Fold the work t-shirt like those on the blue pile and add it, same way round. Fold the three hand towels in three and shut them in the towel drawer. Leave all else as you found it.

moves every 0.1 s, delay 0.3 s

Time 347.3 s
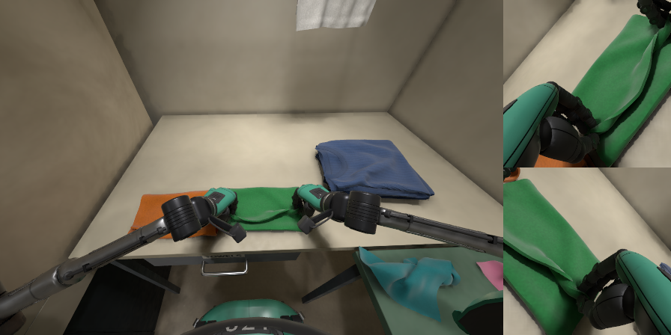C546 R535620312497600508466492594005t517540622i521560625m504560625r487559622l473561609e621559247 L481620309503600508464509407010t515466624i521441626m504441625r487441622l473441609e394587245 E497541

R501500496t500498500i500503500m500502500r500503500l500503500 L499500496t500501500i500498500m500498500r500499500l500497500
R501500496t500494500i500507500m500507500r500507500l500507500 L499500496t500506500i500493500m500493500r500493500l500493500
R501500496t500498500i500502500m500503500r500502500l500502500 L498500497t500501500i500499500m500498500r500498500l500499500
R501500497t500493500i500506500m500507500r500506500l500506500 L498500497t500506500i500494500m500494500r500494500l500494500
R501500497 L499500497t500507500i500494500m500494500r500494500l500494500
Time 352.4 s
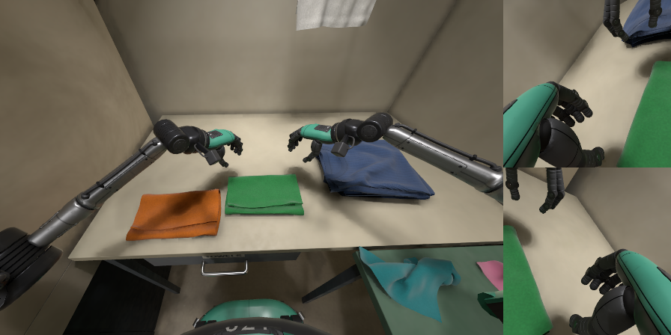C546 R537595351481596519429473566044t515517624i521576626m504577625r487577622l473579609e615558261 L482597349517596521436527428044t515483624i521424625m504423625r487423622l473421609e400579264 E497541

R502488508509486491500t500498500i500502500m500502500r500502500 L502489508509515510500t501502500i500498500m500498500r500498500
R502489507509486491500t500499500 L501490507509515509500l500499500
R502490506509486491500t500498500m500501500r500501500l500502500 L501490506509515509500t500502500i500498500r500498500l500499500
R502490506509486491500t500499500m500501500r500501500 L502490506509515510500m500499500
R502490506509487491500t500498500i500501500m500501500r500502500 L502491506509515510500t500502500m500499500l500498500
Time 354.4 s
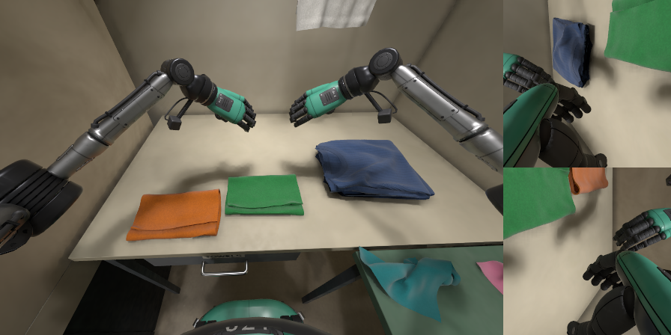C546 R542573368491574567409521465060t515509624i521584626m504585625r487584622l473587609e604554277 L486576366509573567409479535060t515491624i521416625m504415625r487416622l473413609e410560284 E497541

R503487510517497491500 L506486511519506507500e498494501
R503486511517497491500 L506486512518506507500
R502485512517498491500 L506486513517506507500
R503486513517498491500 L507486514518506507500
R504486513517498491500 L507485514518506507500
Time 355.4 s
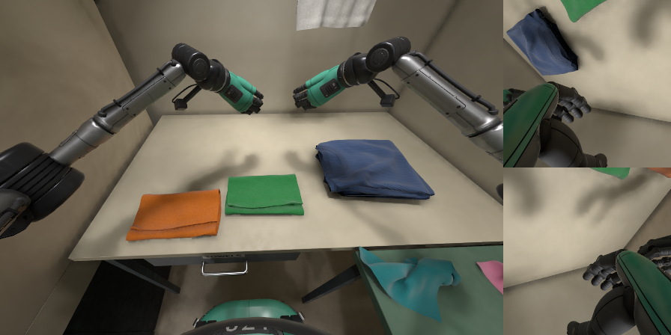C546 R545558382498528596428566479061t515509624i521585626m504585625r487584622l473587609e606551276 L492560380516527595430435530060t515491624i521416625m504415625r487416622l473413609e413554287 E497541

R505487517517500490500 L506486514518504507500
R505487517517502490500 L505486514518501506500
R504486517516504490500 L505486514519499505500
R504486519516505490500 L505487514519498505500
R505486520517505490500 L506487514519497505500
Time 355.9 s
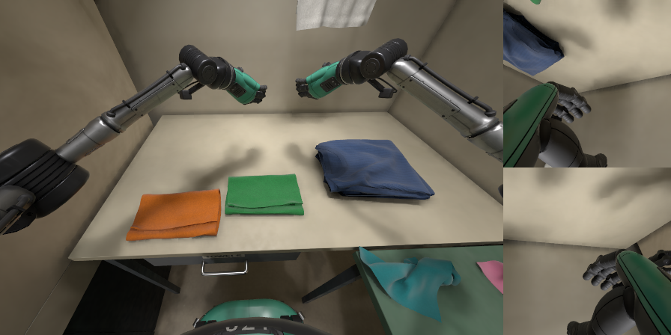C546 R548549390497499600441580499061t515509624i521585626m504585625r487584622l473587609e606551276 L495552388524499597441420513060t515491624i521416625m504415625r487416622l473413609e415553288 E497541

R506488520517505490500 L506487514519497505500
R507488521517505490500 L506487514518498505500
R506487522516505490500 L505487514518498505500
R506486523516506490500 L504486514519497505500
R507486524517506490500 L504487514519497505500
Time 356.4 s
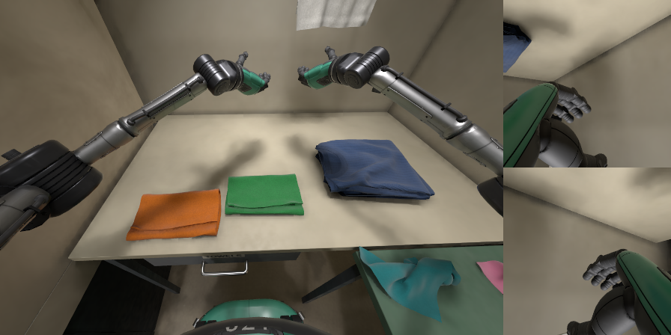C546 R550541400502470595457586528061t515509624i521585626m504585625r487584622l473587609e602553280 L498544395522469592450415483060t515491624i521416625m504415625r487416622l473413609e420555289 E497541

R507487524516505491500 L505487514518498505500
R506490520513504492500 L504489512515498504500
R505493514510503494500 L502492508511498503500
R503496507506502497500 L501497504506499501500
hold
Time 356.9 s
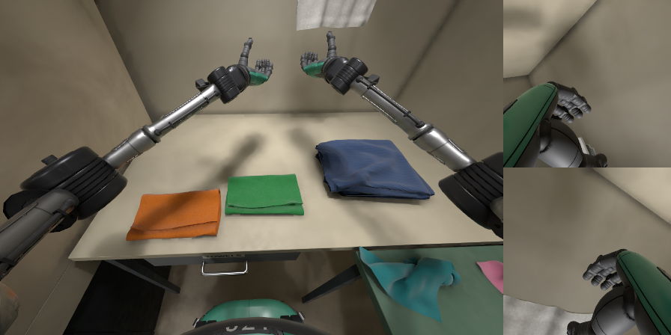C546 R553533412502443582475579556061t515509624i521585626m504585625r487584622l473587609e593557286 L500536402523443579459421455060t515491624i521416625m504415625r487416622l473413609e428559290 E497541

hold
hold
E498499
E483486
E461466
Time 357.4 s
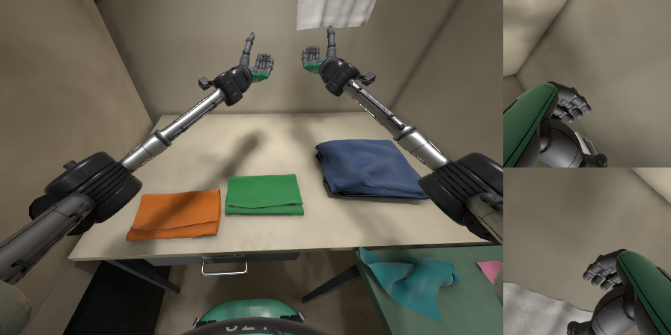C546 R555531416501435576481575564061t515509624i521585626m504585625r487584622l473587609e588560288 L501534404523435573461425446060t515491624i521416625m504415625r487416622l473413609e433562290 E497541

E443449
L500499499 E444450
hold
hold
hold
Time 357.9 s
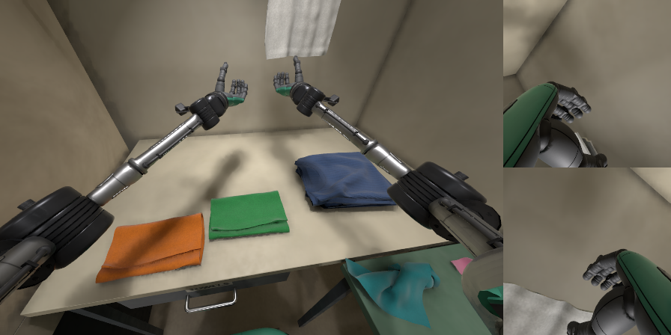C539 R525534421489435576472575560061t515509624i521585626m504585625r487584622l473587609e578563300 L474537402512435575470425441060t515491624i521416625m504415625r487416622l473413609e424565279 E488534

hold
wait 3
B502500497
B507498485
B515495468
B521493457
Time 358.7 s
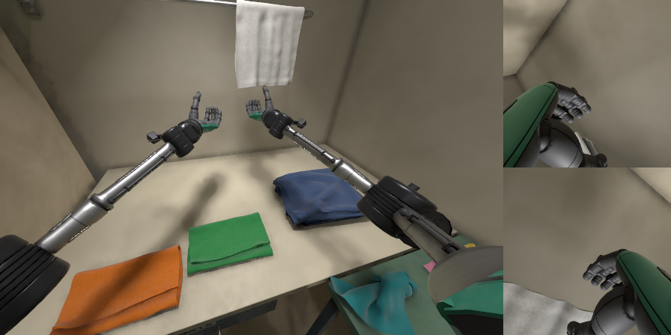C534 R506536422482435574466575557061t515509624i521585626m504585625r487584622l473587609e570565307 L457539398505435576476425438060t515491624i521416625m504415625r487416622l473413609e419567271 E483529

B522493457
B516494467
B508497483
hold
hold
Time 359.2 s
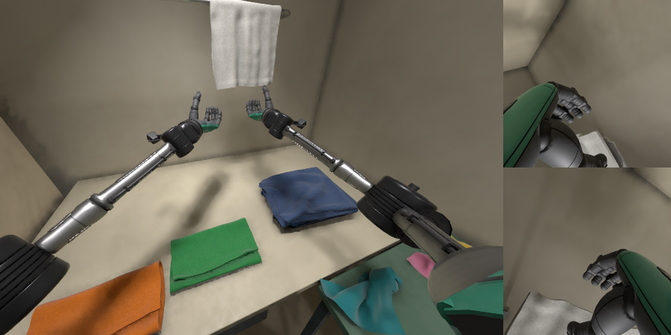C534 R506537422482436574466575557061t515509624i521585626m504585625r487584622l473587609e570565306 L457539398505436576476425438060t515491624i521416625m504415625r487416622l473413609e419567270 E483529

hold
hold
hold
hold
hold
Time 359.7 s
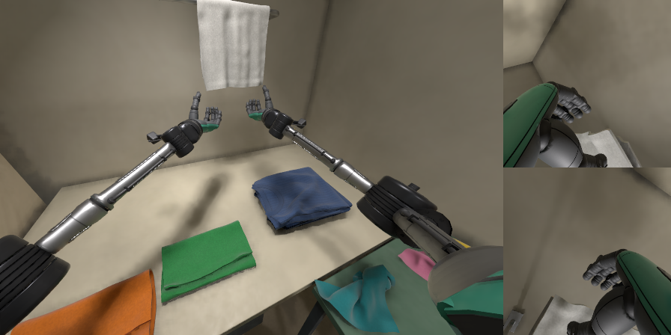C533 R506536423482435574466575557061t515509624i521585626m504585625r487584622l473587609e571565308 L457539398505435576476426438060t515491624i521416625m504415625r487416622l473413609e419568272 E483529

hold
hold
R500500501 L500500501
R500498503 L501498504
R499494504 L502494506
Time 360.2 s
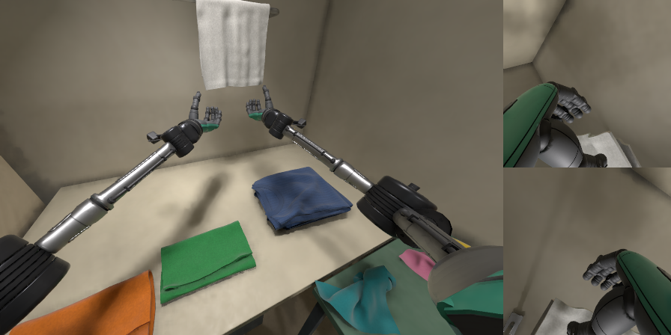C534 R506536422482435574466575557061t515509624i521585626m504585625r487584622l473587609e570565307 L457539398505435576476425438060t515491624i521416625m504415625r487416622l473413609e419567271 E483529

R499490506 L503490510
R498488507 L503487513
R498486509 L503487515
R498487509 L503487515
R498487509 L503487515
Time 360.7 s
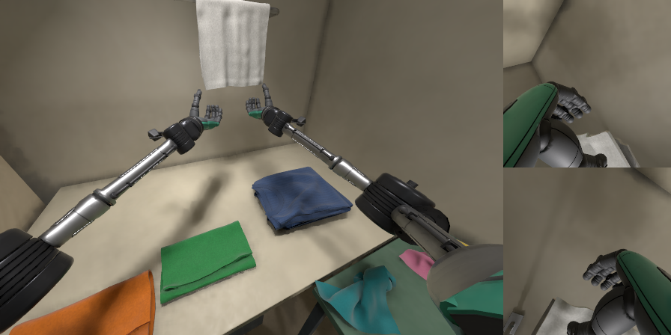C534 R506535424482435574466575557061t515509624i521585626m504585625r487584622l473587609e569563308 L458537401505435576476425438060t515491624i521416625m504415625r487416622l473413609e421565273 E483529

R498487509 L504487515
R497486509 L504487515
R498487509 L504488514
R499490507 L503490512499500501500
R499492505 L502492508
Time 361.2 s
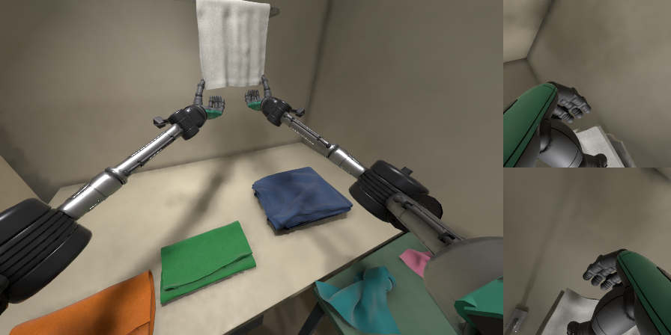C534 R505528429482435574466575557061t515509624i521585626m504585625r487584622l473587609e565557310 L459531409505435576476425438060t515491624i521416625m504415625r487416622l473413609e429555278 E483529

R499495502 L500495504
hold
hold
hold
Rt500503500i500498500m500497500r500497500l500498500 L500498500t500497500i500503500m500503500r500503500l500502500
